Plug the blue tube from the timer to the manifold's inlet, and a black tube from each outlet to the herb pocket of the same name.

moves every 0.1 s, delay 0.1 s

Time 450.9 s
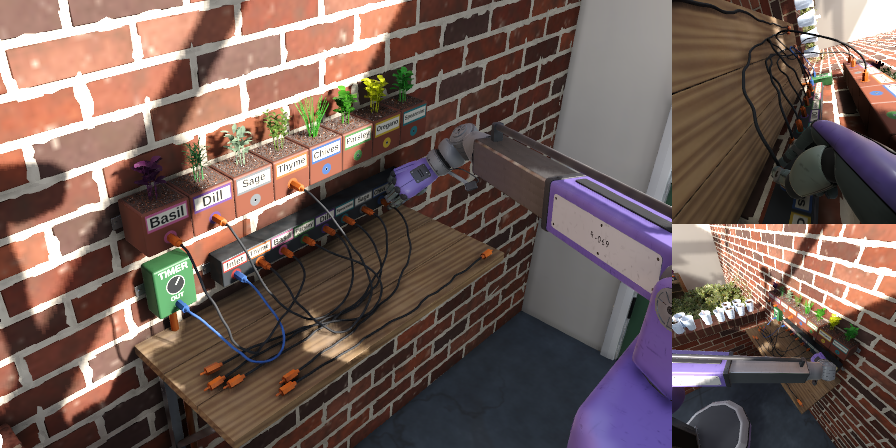C532 R535700592460579547424500435000t518546622i517562622m506536582r492529570l484529561e581655565

Rm501499496r500499496l500501498
R498500503500501500500
Rm501499496r500500496l500501499
R498500504
R497500506m500499496l500501499
R496500508
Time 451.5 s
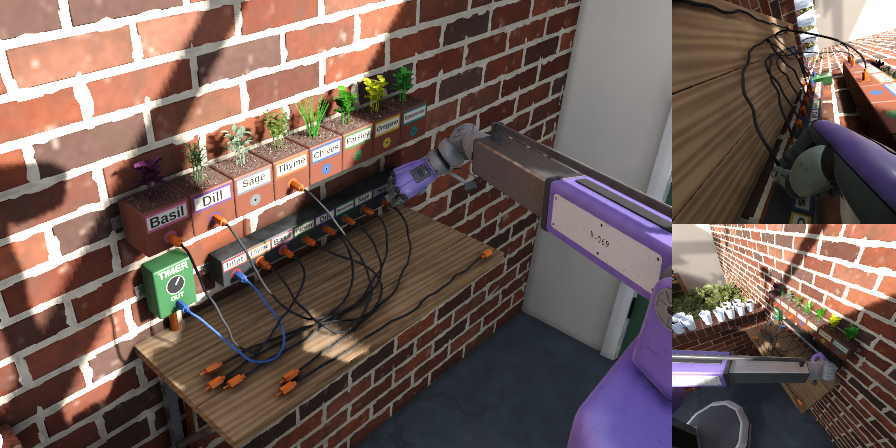C532 R535700592461579547424500435000t519546622i517562622m507535580r492528566l483531558e581655565

R494500509m500499496r499501498
R493500510m500499496r499501498l501500500
R493501510
R493501511m500499496
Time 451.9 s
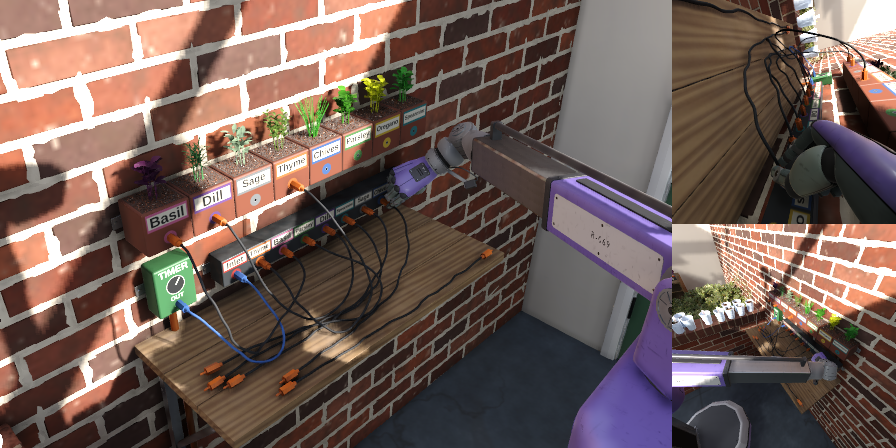C532 R535700593460579546424500435000t520546621i517562622m506535577r492529564l483531557e580654566

hold
R494502508m501499496
hold
hold
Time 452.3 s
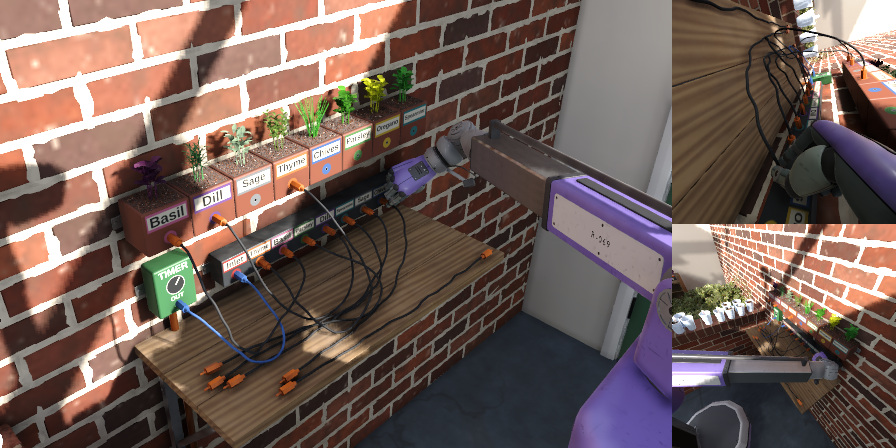C532 R534700593460579546424500435000t519546621i517562622m506534574r492529564l483531556e580654567

Rm500499497
hold
hold
R495504509
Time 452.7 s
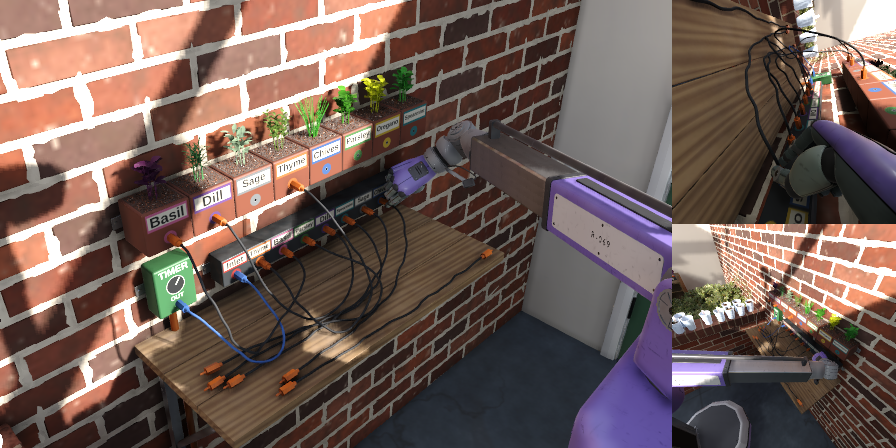C532 R534700593460579546424500435000t519546621i517562622m507533572r492529564l483531556e580654567

R494504509
hold
hold
R497503505
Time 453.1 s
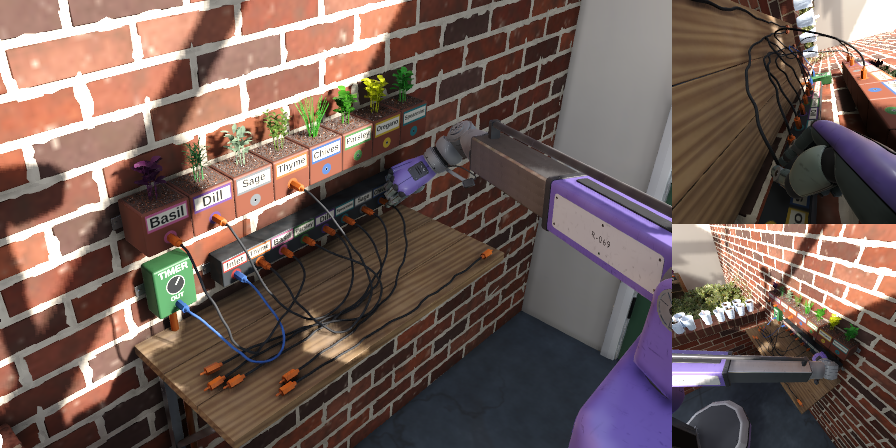C532 R534700593460579546424500435000t520546621i517563622m507533572r492529564l483531556e580654567

R499501500
R501501498
R501500497r500500499l500500501
Rt499512493i502485496m500500502r500500502l501500503
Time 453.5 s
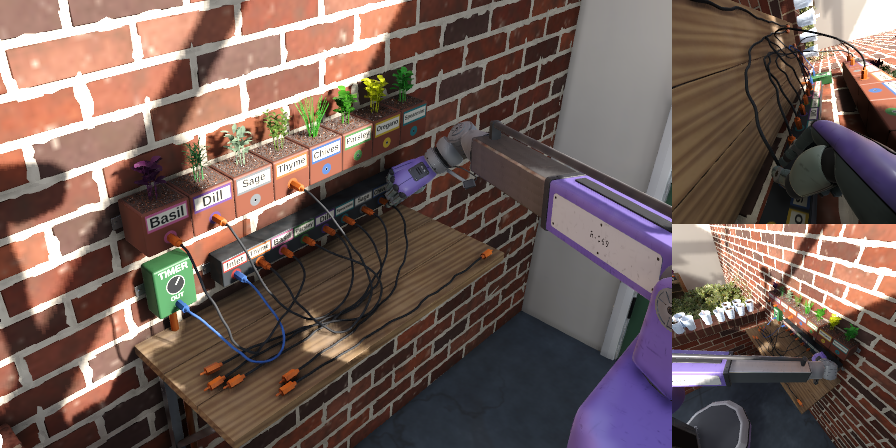C532 R535700593460579547424500435000t518546621i516562622m507533572r492529564l483531556e580654566

Rt498496498i500495499m500501506r500501506l501499507
Rt497485500i499502500m500501509r500500509l500501509
Rt497484501i499504501m500503513r499502510l499501511
Rt498486501l499502508
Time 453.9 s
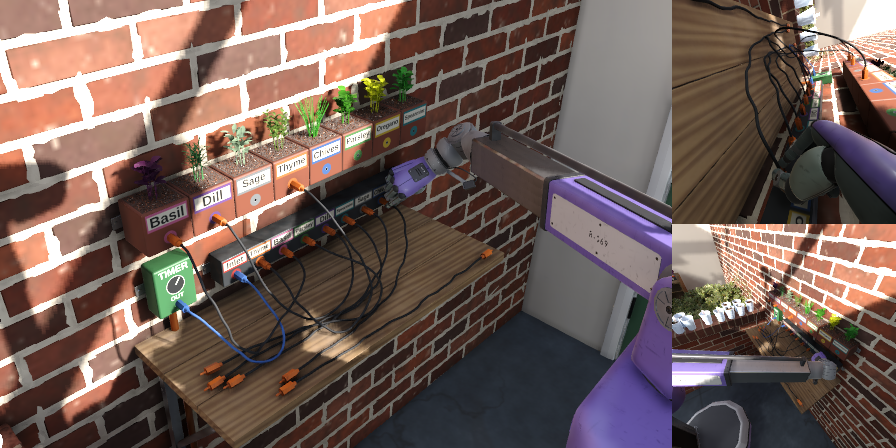C532 R534700592461579547424500436000t517541621i516562622m507534576r492529570l483530562e580654565

R501498499t499494501i499504501m500501506r499502504l500501506
R503492497t500499500i500501500m500501503r500501502l500501502
R506485494l500501502
R510474489501501500500i500499500
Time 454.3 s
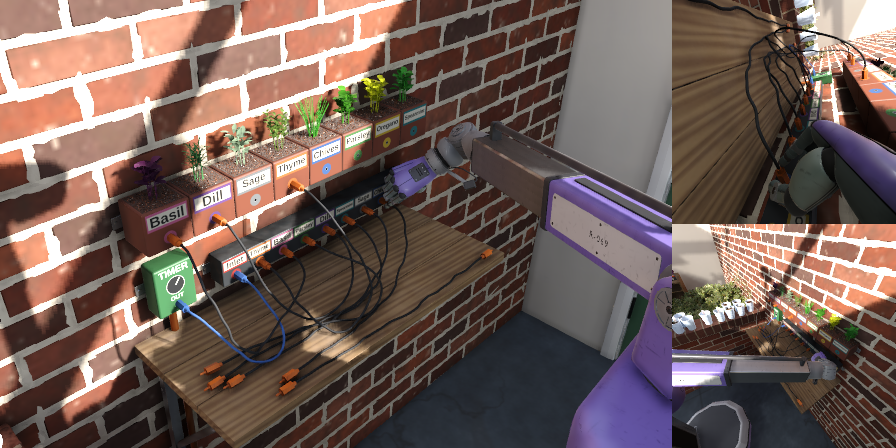C532 R535699592461579547423500436008t514529622i515567623m507536586r491531578l482532570e581654565

R515466484501503500500
R524459478502509500500
R531456474503516500500
R535464472505522499500
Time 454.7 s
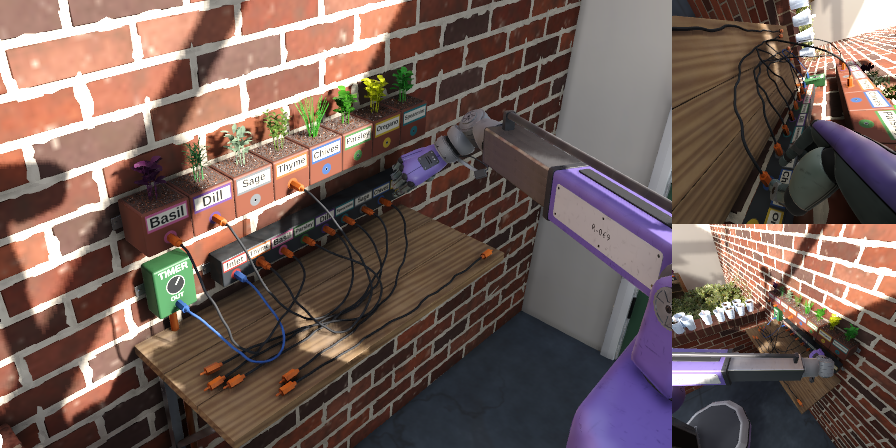C532 R540688587463578550420501439007t515529622i515566623m507536587r491532578l481533571e585643557

R534475475506526499500
R533487479506528499500
R530496483506528499500
R528503486506528498500
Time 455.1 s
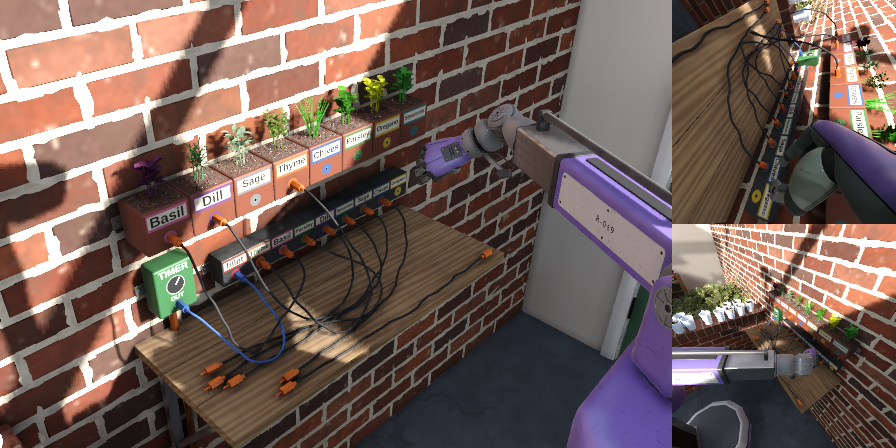C532 R554677578483575564405505468007t515529622i515566623m507536587r491532578l481533571e594635533

R527507487506529498500
R526509489507528498500
R525511489507528499500
R524513490507528499500
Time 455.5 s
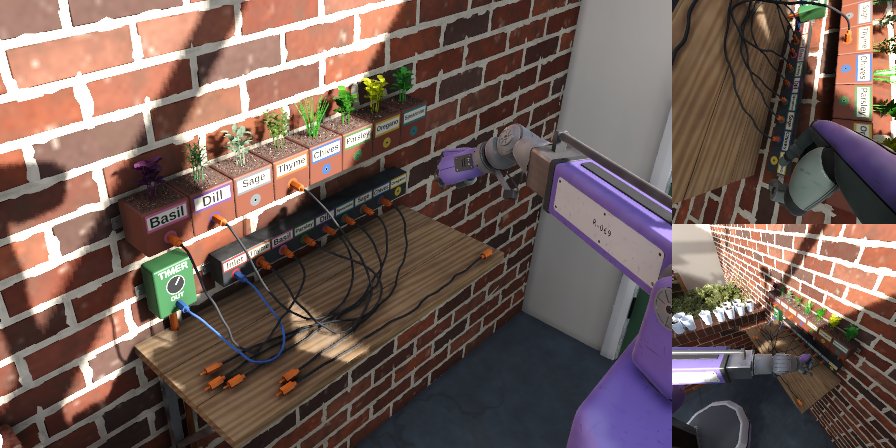C532 R566679573510570571401508506007t515529622i515566623m507536587r491532578l481533571e595637514

R523514491506527499500
R521515492506525498500
R518516494505522498500
R517519494504520498500
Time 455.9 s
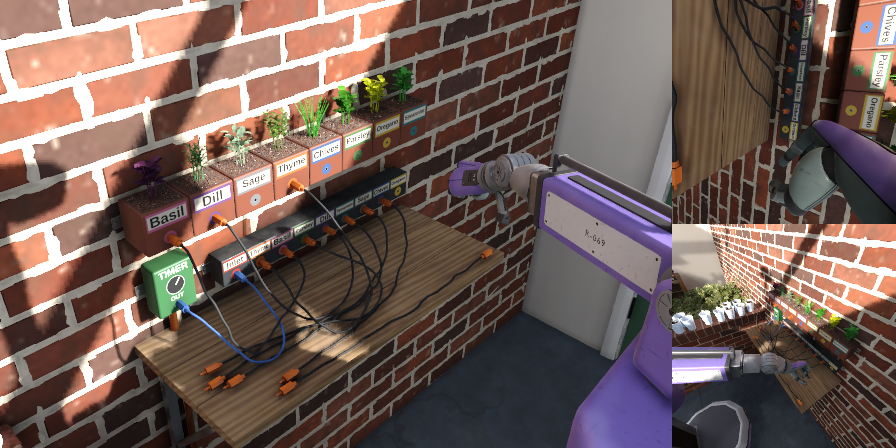C532 R576684570535564568409507540007t515529622i515566623m507536587r491532578l481533571e592643503

R516522495504519499500
R516528495504519499500
R515532496504517499500
R511532497503513499500
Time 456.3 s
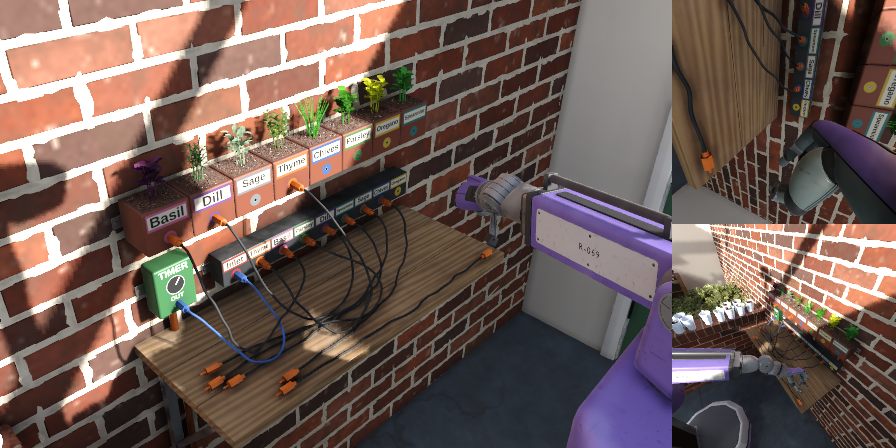C532 R583692567553560560422505563007t515529622i515566623m507536587r491532578l481533571e588652498

R507529498502508499500
R503524499501504499500
R502519499500502500500
R501512499
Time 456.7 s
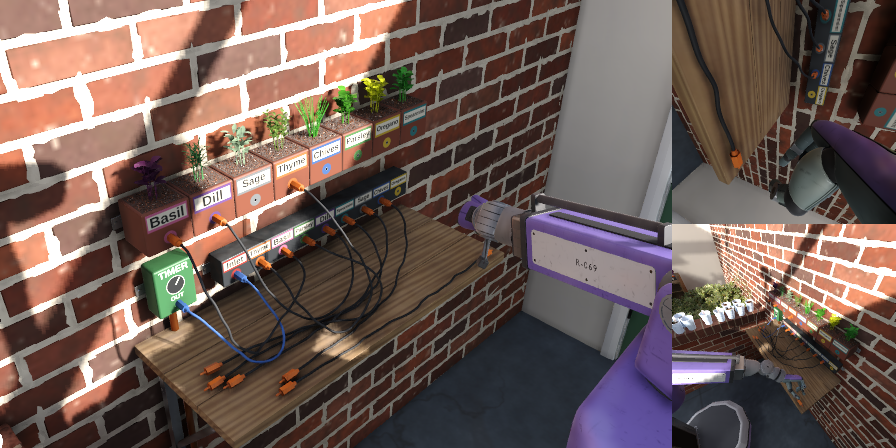C532 R586703566561557555431504572007t515529622i515566623m507536587r491532578l481533571e586662498

hold
hold
hold
hold
hold
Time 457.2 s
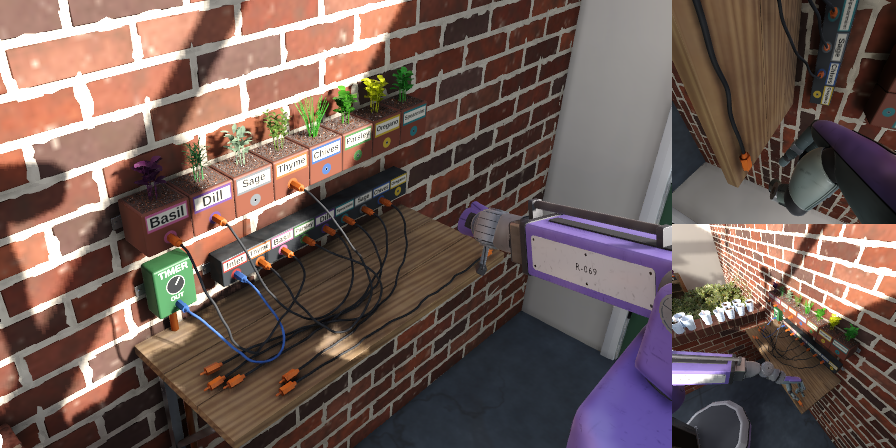C532 R587706566561557555431504573007t515529622i515566623m507536587r491532578l481533571e586665498

hold
R501516499
R502530499501499500500
R502534499
R501524499500499500500
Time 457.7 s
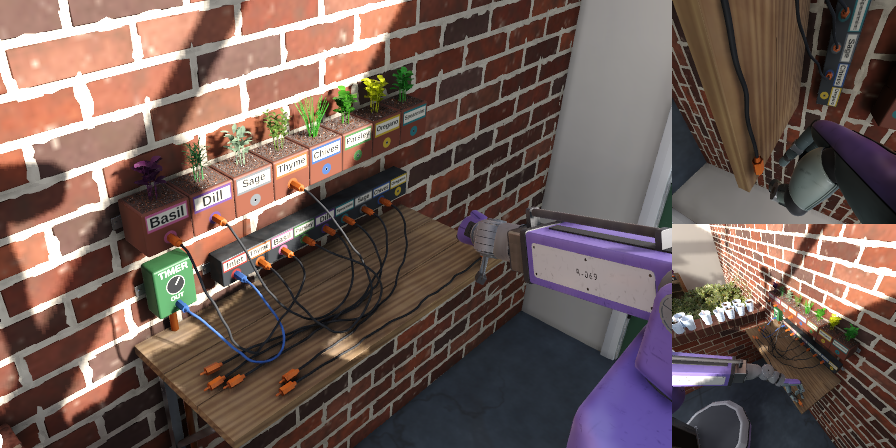C532 R587713566561557555431503572007t515529622i515566623m507536587r491532578l481533571e586669498

R500516499
R500510500
R500507500
hold
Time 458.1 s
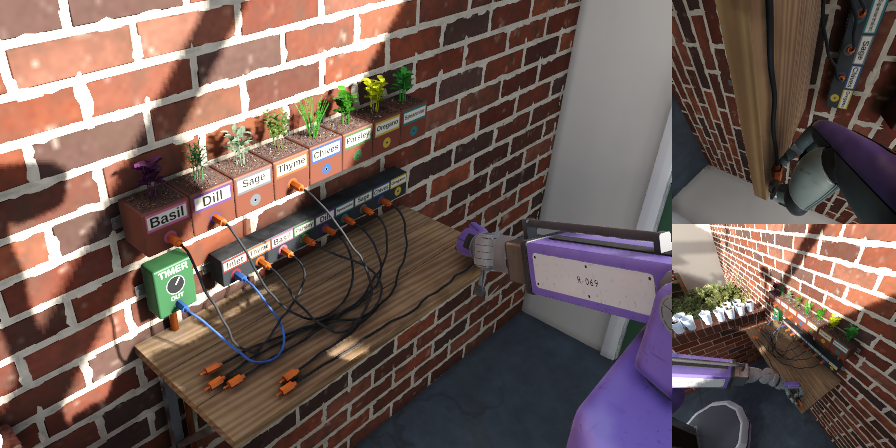C532 R587719565560557556431503572007t515529622i515566623m507536587r491532578l481533571e586676498

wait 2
Rt500503500i500496499
Rt501504500i501495499
Rt500504500i500497499
Rt500504500i500502500
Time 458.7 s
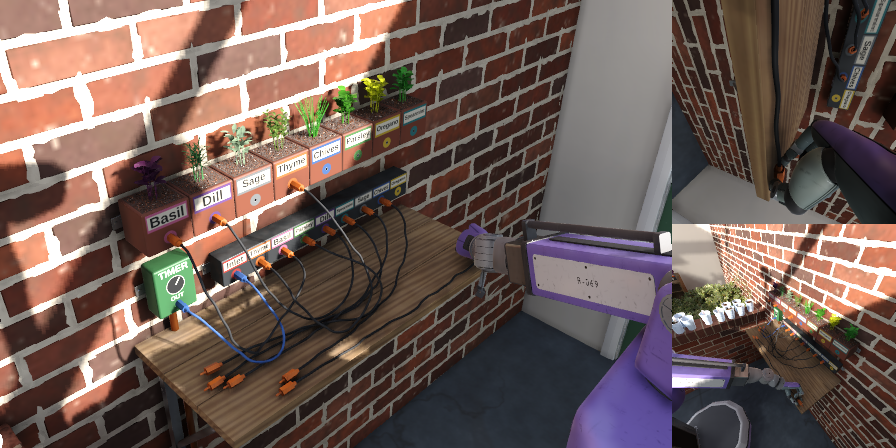C532 R587720565560557556431504572003t515531622i516563622m507536587r491532578l481533571e586676498

Rt500499500i499506501
Rt501507498i500499500m500499498r500499498l501500499
Rt502514495i502489498m500498496r500499496l501499496
Rt502520492i503480495m500498496l502499496
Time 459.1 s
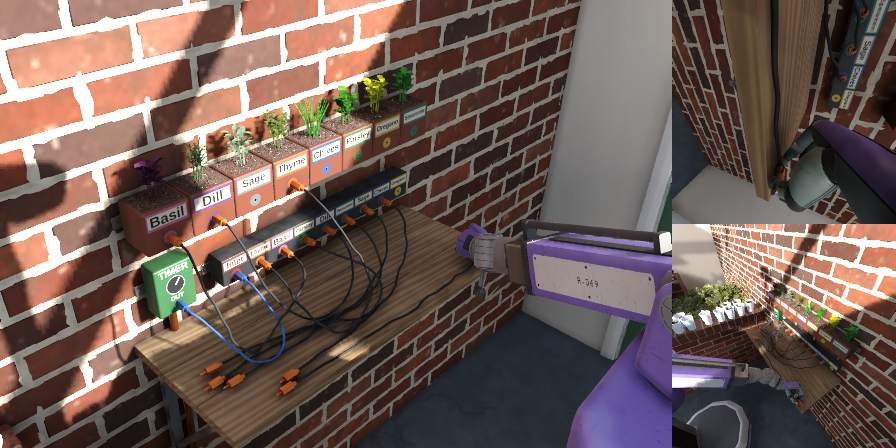C532 R587720565560557556431504572002t515534622i515566623m507536587r491531578l482533570e586676498

Rm500498496r500499496l502499496
Rt502517493i503482495m500498496r500499496l502500496
R500499500m500498496r500499496l501499496
R501496500m500499496r500499496l501499496
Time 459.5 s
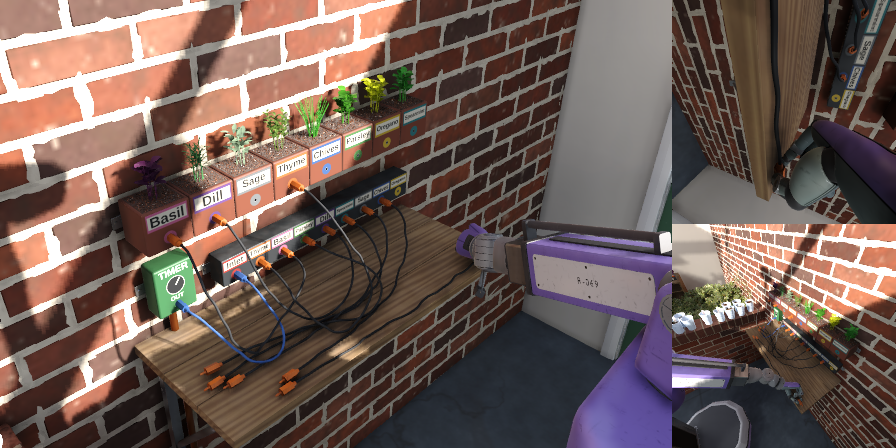C532 R587720565560557556431504572000t515538621i516563622m507534582r492530575l483531566e586676498

R501493500m500499496r500499496l501499496
R501489499m500499496r500499496l501500496
R500490499m500499496r500499496
Rm500499496r500499496l500500498
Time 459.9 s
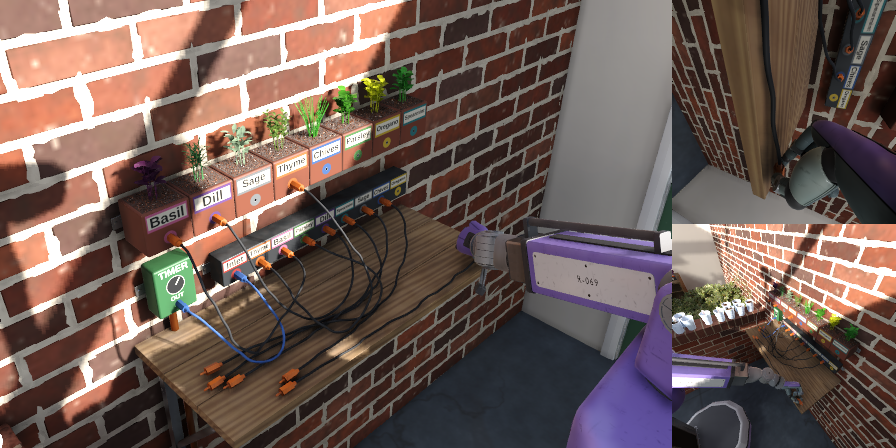C532 R587718565560557556431504572000t515538621i517563622m507532577r492529570l484530560e586674498

Rm500499496r500500496l500500498
hold
Rm500500497r500500497
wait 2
R500491500t504525487i504473490m500501499r500501498
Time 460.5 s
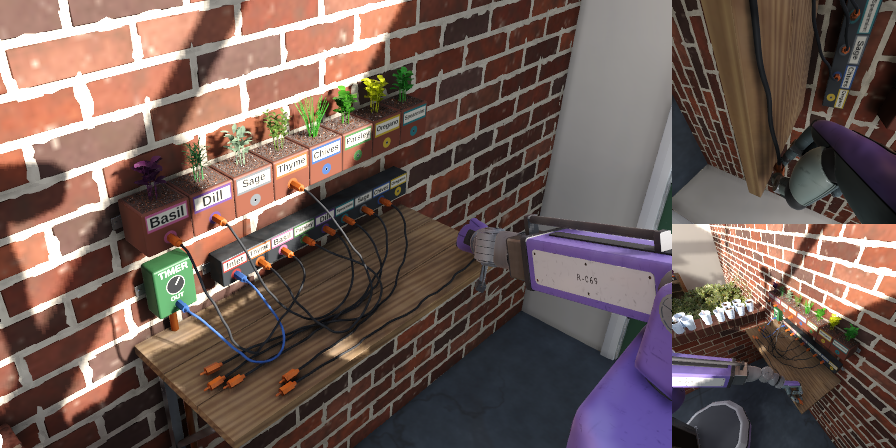C532 R587716565560557556431504572000t515538621i517563622m507532571r492528565l483531556e586673498

R500481501500498500500t504527486i504471489
R497470503499494500500t505528485i505470488
R495466504497489500500
R493470506497485500500
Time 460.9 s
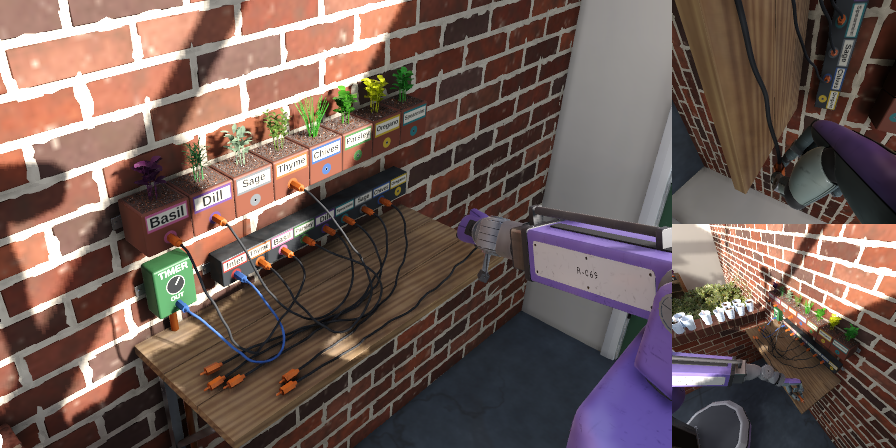C532 R586709566558558558427504568000t517538621i516562622m507532570r492529564l483531556e587668498

R493477507497483500500t502528485
R493484507498484500500
R493489506498485501500
R493493506499486501500
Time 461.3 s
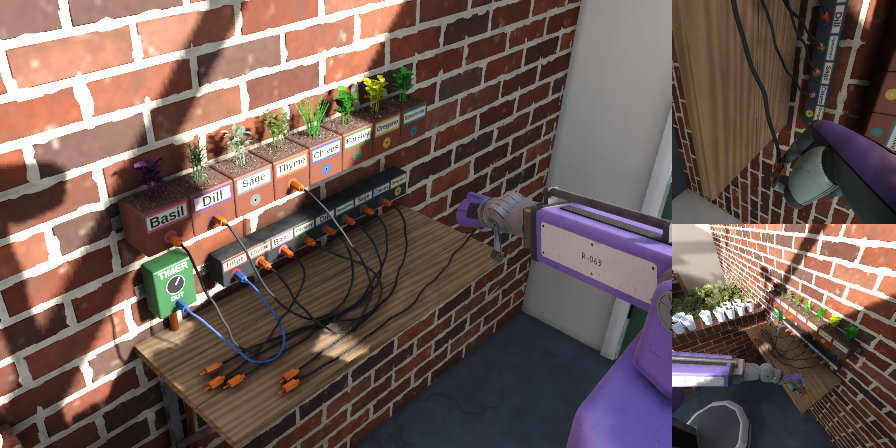C532 R583700569545560566415507552000t518539621i516561622m507532570r492529564l483531556e592659500

R494495506499485501500
R493496506499484500500
R492497507498481501500
R489498510498477501500
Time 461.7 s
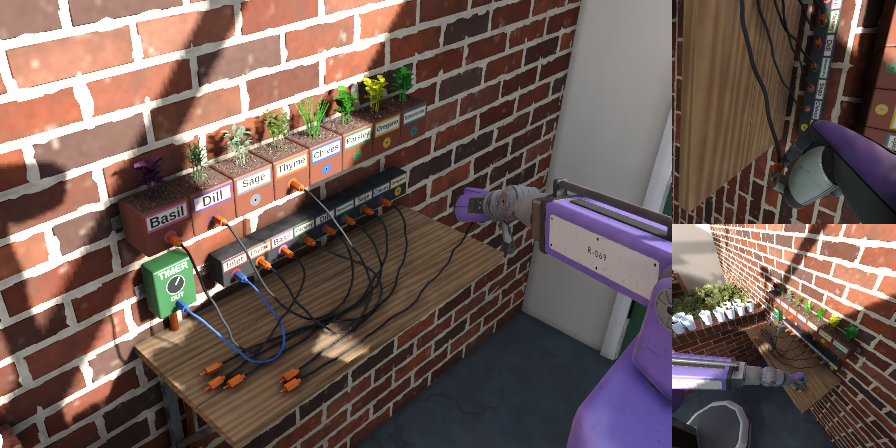C532 R579699571531562573406507534000t518539621i516562622m507532570r492529564l483531556e597657504

R487499512498473502500
R485499514499470502500
R485500515499469502500t500528485
R484501517498469502500
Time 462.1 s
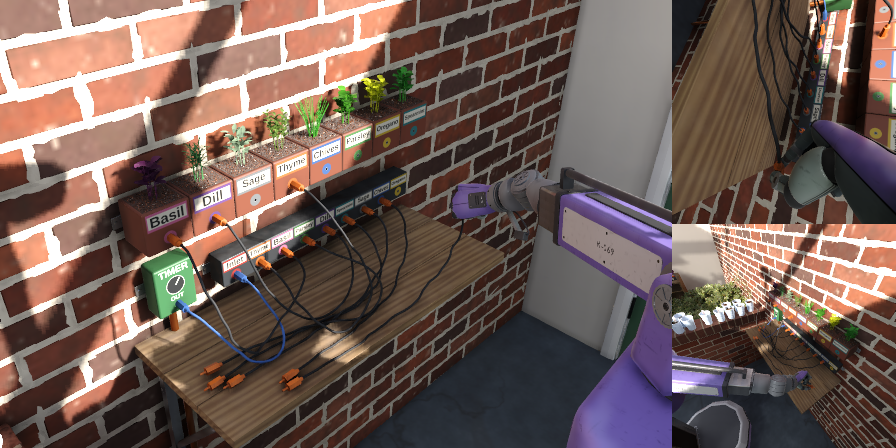C532 R573698576503563577400506499000t518539621i516562622m507532570r492529564l483531556e603656515

R482502519498469502500
R479502522498469503500
R476502526498469502500
R470503532498470502500
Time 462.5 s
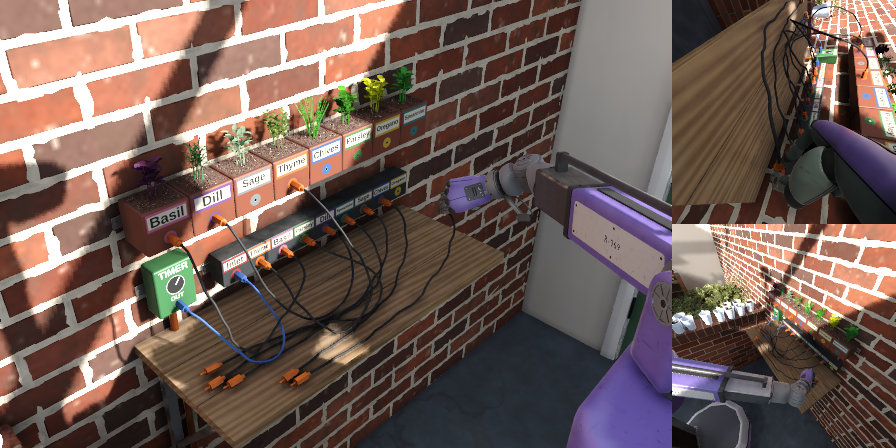C532 R566699583475564572407503464000t517539621i516562622m507532570r492529564l483531556e607658534

R465503536498474501500
R466502535499482501500
R472501528499490501500
R480500519
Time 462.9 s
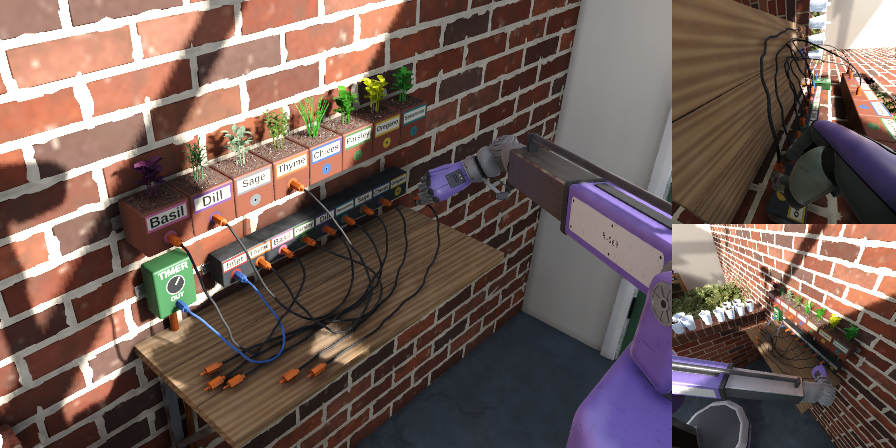C532 R552700597450565558425501434000t517539621i516562622m507532570r492529564l483531556e601660562

R486499514500498500500t498520490i504478492m500500499r499500498
R493499508t496512495i502487496
Rt497511496i502488497
hold
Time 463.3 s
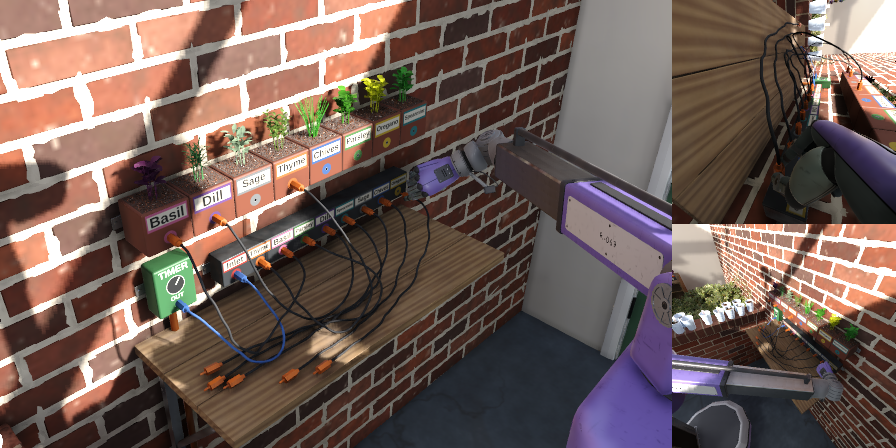C532 R547700602449565556427500432000t515538621i516562622m507533570r492529564l483531556e595660570

Rt501512495
hold
R500499499t502514495i502486496
hold
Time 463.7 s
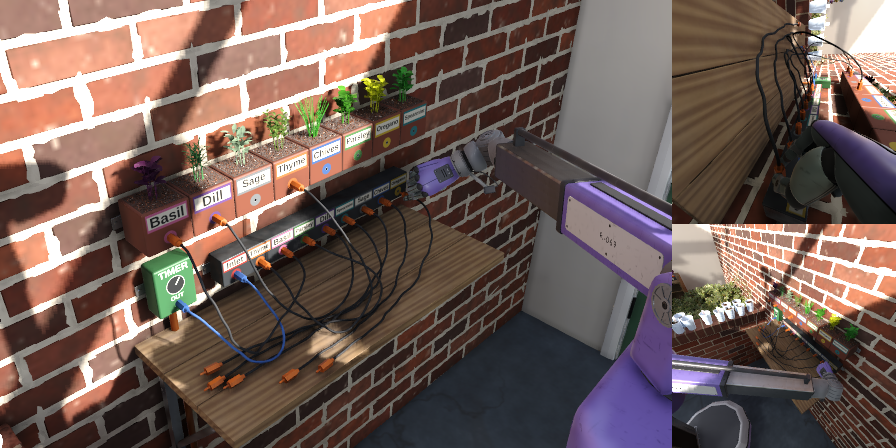C532 R547700602449565556427500432000t514538621i516562622m507532569r492529564l483531556e595660570

hold
R500498500
hold
R499498501
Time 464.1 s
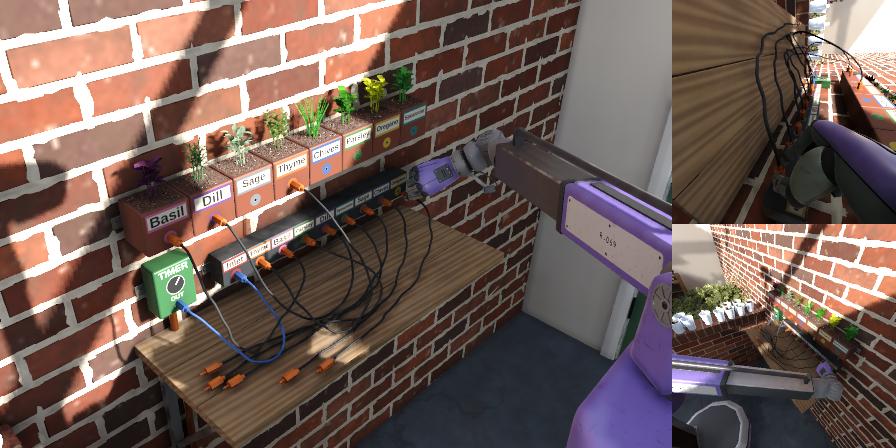C532 R546700602449565556427500432000t514538622i516562622m507532569r492529564l483531556e595660570

R498498502
R497498503
R496499503
R496499503t503514494
